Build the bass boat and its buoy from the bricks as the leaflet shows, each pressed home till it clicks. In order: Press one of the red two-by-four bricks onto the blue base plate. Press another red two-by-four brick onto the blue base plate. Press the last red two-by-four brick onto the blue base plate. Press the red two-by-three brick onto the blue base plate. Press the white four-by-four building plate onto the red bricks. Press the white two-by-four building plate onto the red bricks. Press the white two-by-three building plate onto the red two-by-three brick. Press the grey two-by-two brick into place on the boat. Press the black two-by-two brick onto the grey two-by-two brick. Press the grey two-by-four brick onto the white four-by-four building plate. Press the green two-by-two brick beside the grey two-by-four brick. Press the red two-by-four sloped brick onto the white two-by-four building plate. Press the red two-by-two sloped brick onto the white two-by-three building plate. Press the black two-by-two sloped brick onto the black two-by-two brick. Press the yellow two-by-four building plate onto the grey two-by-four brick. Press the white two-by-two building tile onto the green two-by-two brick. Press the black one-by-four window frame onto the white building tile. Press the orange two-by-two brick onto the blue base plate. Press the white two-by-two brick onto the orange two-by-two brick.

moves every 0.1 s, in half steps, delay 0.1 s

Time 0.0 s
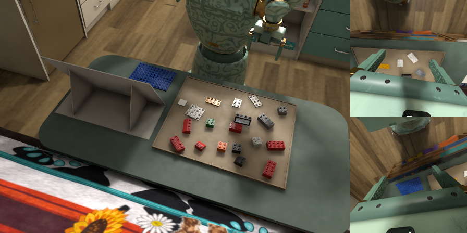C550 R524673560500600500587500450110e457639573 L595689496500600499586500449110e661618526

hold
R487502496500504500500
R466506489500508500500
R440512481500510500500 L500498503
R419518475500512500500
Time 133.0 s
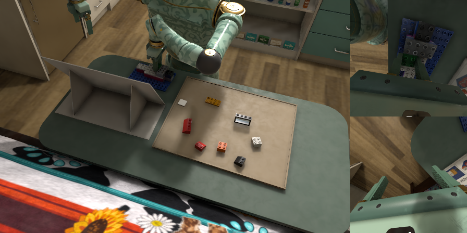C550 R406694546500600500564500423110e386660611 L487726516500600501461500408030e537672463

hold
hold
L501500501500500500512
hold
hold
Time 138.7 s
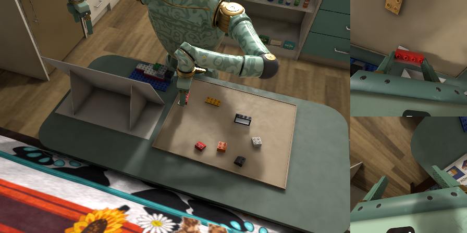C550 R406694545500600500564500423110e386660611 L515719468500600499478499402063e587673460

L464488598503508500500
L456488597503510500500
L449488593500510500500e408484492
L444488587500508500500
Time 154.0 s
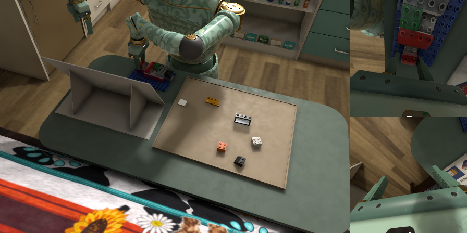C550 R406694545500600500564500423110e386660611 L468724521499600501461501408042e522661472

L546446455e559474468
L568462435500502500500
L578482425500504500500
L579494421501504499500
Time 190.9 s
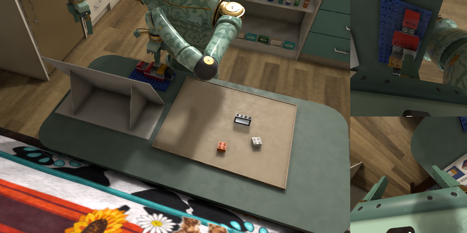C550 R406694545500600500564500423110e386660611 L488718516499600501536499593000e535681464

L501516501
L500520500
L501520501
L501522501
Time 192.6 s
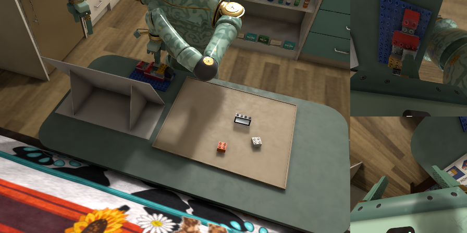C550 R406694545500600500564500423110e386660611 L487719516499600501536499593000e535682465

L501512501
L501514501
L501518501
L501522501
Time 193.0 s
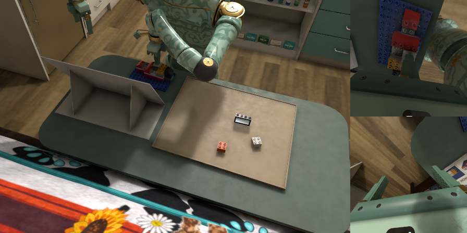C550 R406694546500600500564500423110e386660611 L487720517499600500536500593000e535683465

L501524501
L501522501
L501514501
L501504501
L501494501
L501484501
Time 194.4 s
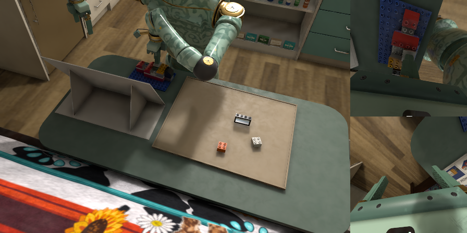C550 R406694545500600500564500423110e386660611 L487719517499600501536499593000e535682465

L501512501
L501516501
L501520501
L501524501
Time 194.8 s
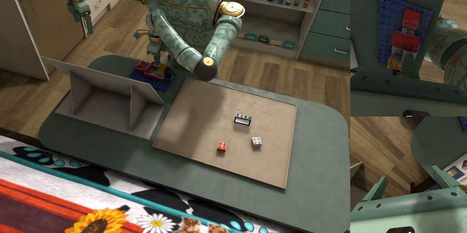C550 R406694546500600500564500423110e386660611 L487720517499600500536500593000e535682465

L501526501
L503524500
L503516500
L503504500
L501492501
L501484501e499492501
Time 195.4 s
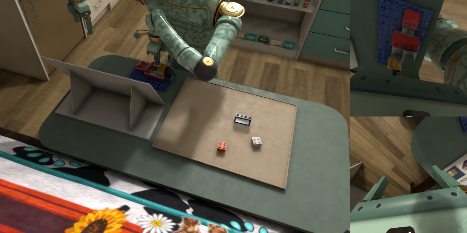C550 R406694545500600500564500423110e386660611 L487720516499600501536500593000e535681464

L501484501
hold
hold
hold
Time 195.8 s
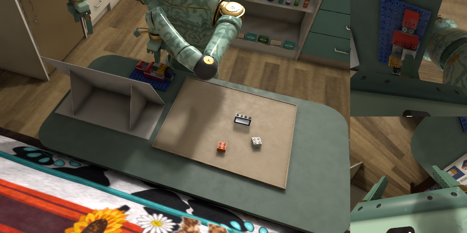C550 R406694545500600500564500423110e386660611 L487717516499600501536500593000e535680465

L501504501
L500510500
L500512500
L500512500
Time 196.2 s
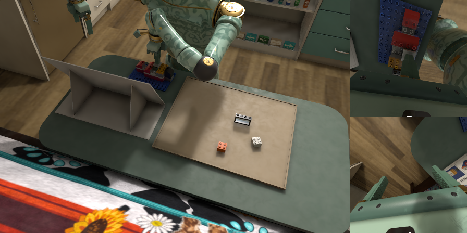C550 R406694545500600500564500423110e386660611 L487719516499600501536499593000e535682465

L501514501
L501516501
L501520501
L501520501
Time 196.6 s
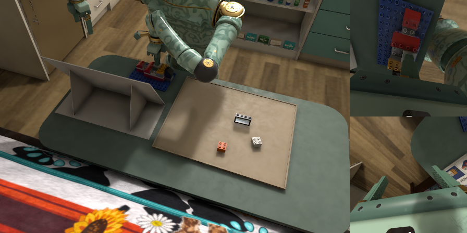C550 R406694546500600500564500423110e386660611 L487721516499600501536500593000e536684465

L501522501
L501520501
L501510501
L501498501
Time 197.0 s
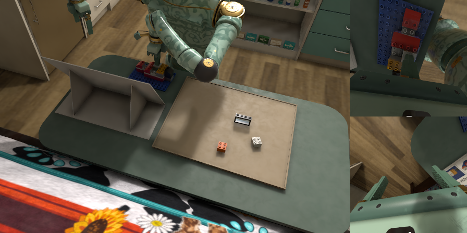C550 R406694546500600500564500423110e386660611 L487721516499600500536500593000e535683465

L501486501
L501476501
L501482501
hold
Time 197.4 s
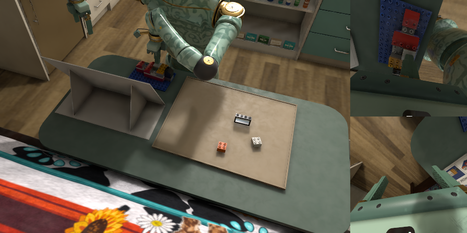C550 R406694546500600500564500423110e386660611 L487718517499600501536500593000e535680465

hold
hold
L515480490500486500500
L531464474500474500540
L552466458500468500540e567466473
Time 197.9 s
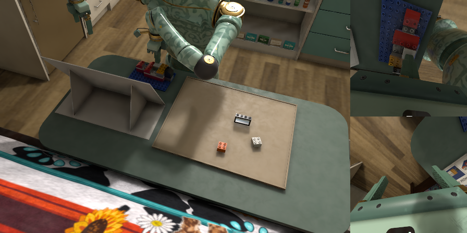C550 R406694545500600500564500423110e386660611 L490715515499600501529500596000e539675462

L567480445500464500540
L574492438500462500540
L577498438499462499534
L577502438500462497500
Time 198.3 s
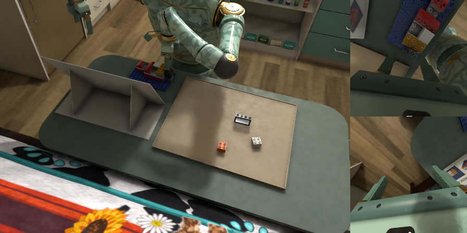C550 R406694545500600500564500423110e386660611 L504711503498600500503500600080e562672457

L578504436500462497500
L578504436501462499500
L575504436501464499500
L575504436499464499500
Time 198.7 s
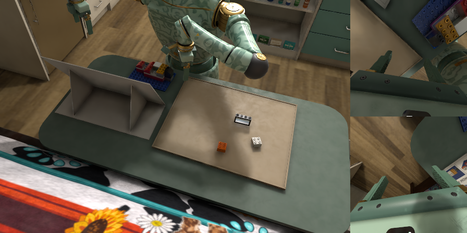C550 R406694545500600500564500423110e386660611 L520712489498600501475499597080e588673460

L575504436499462499500
L574504438500462497500
L575504436500462497500
L577504435499462499500
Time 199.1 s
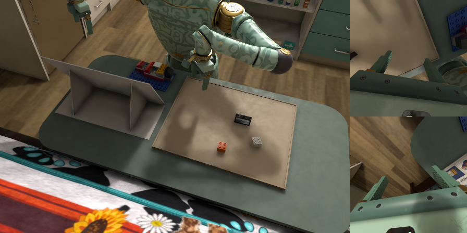C550 R406694545500600500564500423110e386660611 L536713475499600501449499586080e610673470

L577504435499464499500
L577504435499464499500
L577504435499462499500
L577504435499462499500
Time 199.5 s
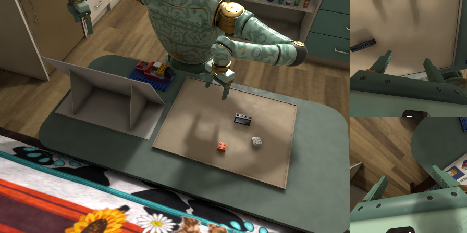C550 R406694545500600500564500423110e386660611 L553714461499600500428499569080e623673481

L575506436501462499500
L574510435500462500500
L570514439499464499500
L556520454499468499500
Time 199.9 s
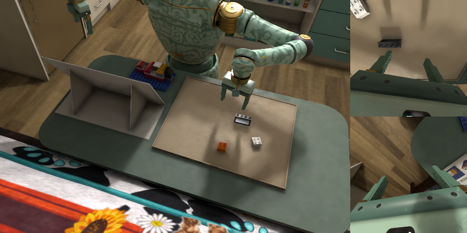C550 R406694545500600500564500423110e386660611 L569715447499600501411499546080e629672488

L539524468499474499500
L518516484499484499500
hold
hold
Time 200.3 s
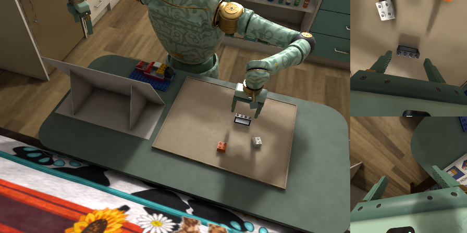C550 R406694545500600500564500423110e386660611 L576719441500600501405499531080e630672489

hold
L501514501
L503530503
L501540501
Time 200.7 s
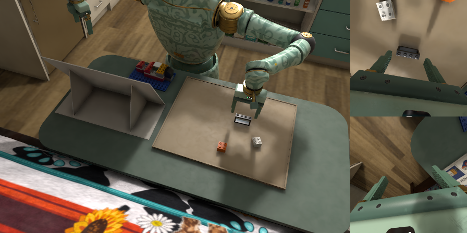C550 R406694545500600500564500423110e386660611 L576721441500600500405500531080e630672490

L501540501
L501532501500498500500
L500520503
L499510501
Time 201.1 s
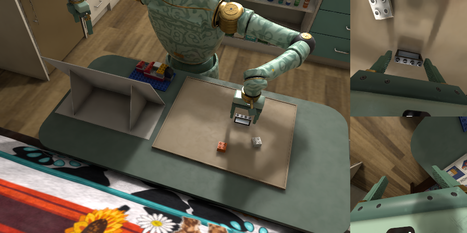C550 R406694545500600500564500423110e386660611 L577729441500600500405500530080e630673490

hold
hold
L501498501500500500460
L501498501500500500460
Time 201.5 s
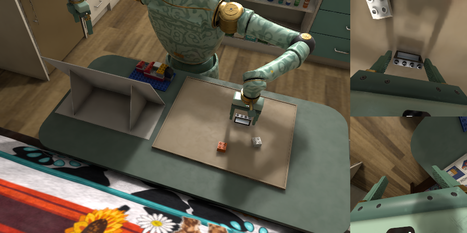C550 R406694545500600500564500423110e386660611 L576730442500600500405500530078e630673490

L500498500500500500460
L500500500500500500490
L501500501500500500490
L501498501500500500490
hold
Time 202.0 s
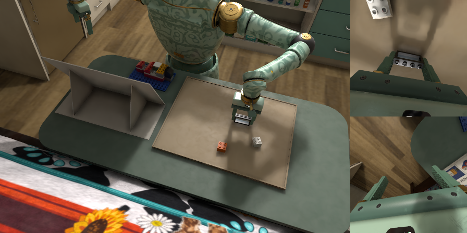C550 R406694545500600500564500423110e386660611 L577730442500600501405500530063e630673490

hold
hold
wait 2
L489478509500490500500
L474458522500480500500
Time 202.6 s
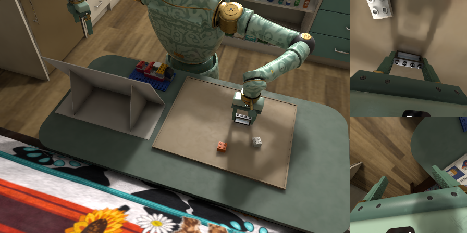C550 R406694545500600500564500423110e386660611 L576728442500600500404500527063e630673490

L451454539500474500500
L433462555500468500500
L421472562500466500500
L418480565501466499500
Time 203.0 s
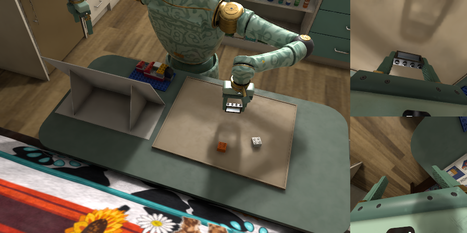C550 R406694545500600500564500423110e386660611 L562720453500600499400500505063e626673485

L416484567503466500500
L416486567501466501500e448498450
L418486565500466500500
L416486567500466500500
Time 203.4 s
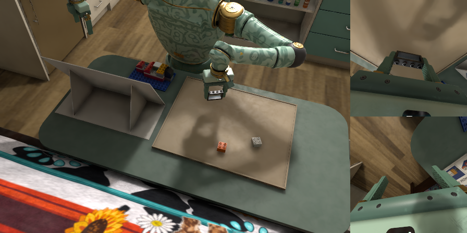C550 R406694545500600500564500423110e386660611 L544717466500600500402500479063e614674474

L416488567500466500500
L416486567501466501500
L416486567501466501500
L418486565500466500500
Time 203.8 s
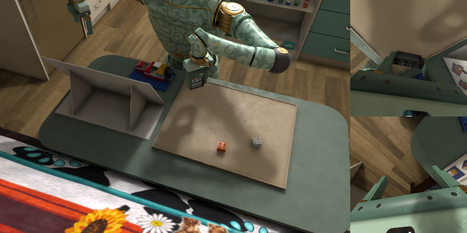C550 R406694545500600500564500423110e386660611 L525714481500600500411500455063e594670462

L418486565500466500500
L416486567501464501500
L416486564500466503500
L416486564500466503500
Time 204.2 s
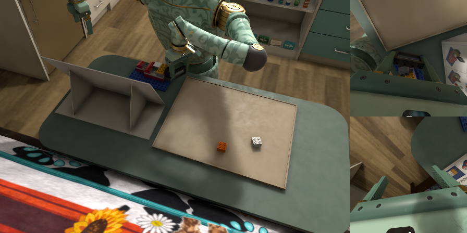C550 R406694545500600500564500423110e386660611 L507711495501600500425500434063e569661458

L415488565500466503500
L415492565500466503500
L416500564500466503500e393478530
L425510558500466503500e406492531
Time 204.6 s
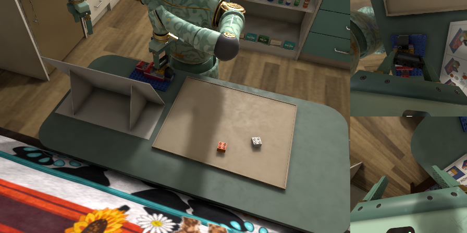C550 R406694545500600500564500423110e386660611 L489710509501600499444500417063e544653463

L443524542500470503500
L468530525501476501500
L487522510503486503500
hold
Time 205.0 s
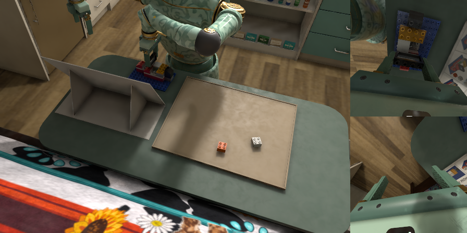C550 R406694545500600500564500423110e386660611 L481715515500600500460500409063e534654467

hold
hold
L496504504501500501500
L493508507503500503500
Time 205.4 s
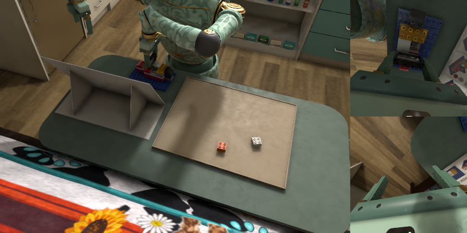C550 R406694545500600500564500423110e386660611 L480716515499600501460500408063e534655466

L496510504
L501508501
hold
L503502500
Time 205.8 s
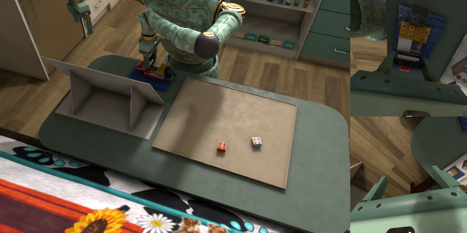C550 R406694545500600500564500423110e386660611 L480717516498600502460501408063e534657466

L501504501
L501506501
hold
hold
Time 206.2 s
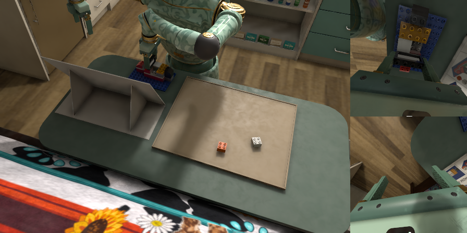C550 R406694545500600500564500423110e386660611 L480718516498600502460501408063e534657466

L500508500
L501512501
L501516501
L501514501
L500514500500500500500
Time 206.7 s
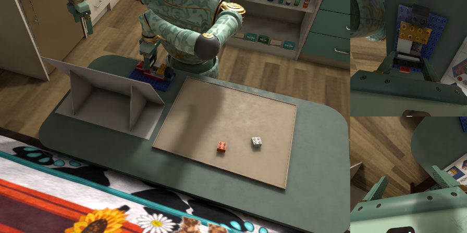C550 R406694546500600500564500423110e386660611 L480719516498600501460500408063e534658466

hold
L500508500
L501502501
L501500501
hold
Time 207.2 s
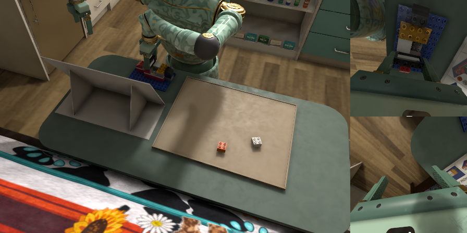C550 R406694545500600500564500423110e386660611 L480719516498600501460500408063e534658466

hold
L500500500500500500511
hold
hold
hold
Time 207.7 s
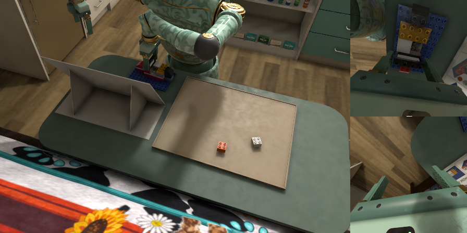C550 R406694545500600500564500423110e386660611 L480719516498600501460501408074e534658466

L501484501
L501460501
L511442486
L528438460499498499500
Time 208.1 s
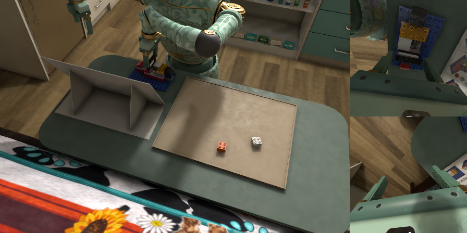C550 R406694546500600500564500423110e386660611 L481712514498600501460500408074e536653466

L546454436499496499474
L554480421e593506470
L561498414501498499500e597526471
L562508413501496499500
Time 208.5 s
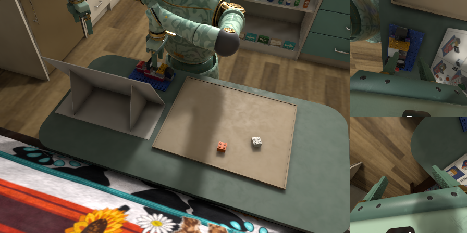C550 R406694545500600500564500423110e386660611 L492706498498600501462500408048e555652461

L562512413
L561514411499498499500
L561514411499498499500
L561514411499496499500
